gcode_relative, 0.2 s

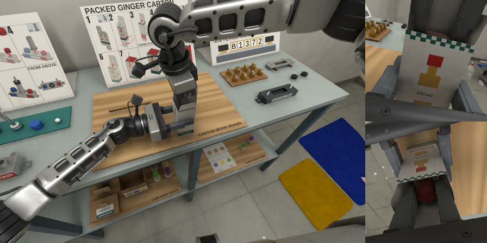R 439 -66 130, 2 -15 -99, 99 17 0, 25. L 440 -74 82, 17 -99 0, -99 -17 0, 55. Base. Head -9 51. Camera 115 -12 452, 62 -10 -78, -16 -99 0

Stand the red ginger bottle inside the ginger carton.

T1 G91 G1 X-0.4 Y0.1 Z-1.1 A0.0 B0.0 C0.0 S0.0
T2 G91 G1 X0.0 Y0.0 Z0.0 A0.0 B0.0 C0.0 S45.1
